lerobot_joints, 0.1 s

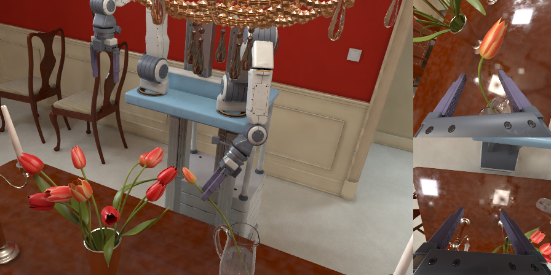R joints 6 -9 117 0 71 -6, 552 -215 577, 0 0 -100, 0 100 0, 80. L joints 31 37 128 90 37 -8, 686 256 331, 48 -41 -77, -86 -38 -34, 70. Torso joints 909. Camera 1561 586 1000, -83 -32 -45, -40 91 9
{"right_j1.pos": 6.4, "right_j2.pos": -8.7, "right_j3.pos": 117.3, "right_j4.pos": 0.0, "right_j5.pos": 71.4, "right_j6.pos": -6.4, "right_grip.pos": 100, "left_j1.pos": 30.6, "left_j2.pos": 36.7, "left_j3.pos": 128.3, "left_j4.pos": 90.2, "left_j5.pos": 36.9, "left_j6.pos": -8.0, "left_grip.pos": 88, "t1.pos": 909.3}

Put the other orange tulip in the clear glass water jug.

{"right_j1.pos": 6.4, "right_j2.pos": -8.7, "right_j3.pos": 117.3, "right_j4.pos": 0.0, "right_j5.pos": 71.4, "right_j6.pos": -6.4, "right_grip.pos": 100, "left_j1.pos": 34.3, "left_j2.pos": 31.5, "left_j3.pos": 130.1, "left_j4.pos": 82.3, "left_j5.pos": 38.1, "left_j6.pos": -2.4, "left_grip.pos": 88, "t1.pos": 909.3}
